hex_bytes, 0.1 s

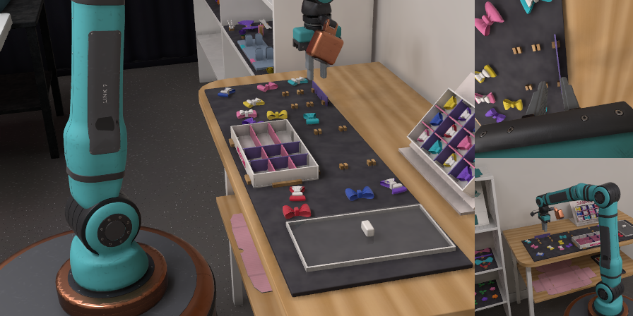R 173 577 1607, 0 100 0, 96 0 28, 24. Camera 658, -2 45 89, 100 5 0

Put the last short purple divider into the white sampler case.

81280C81A7FE802814C71
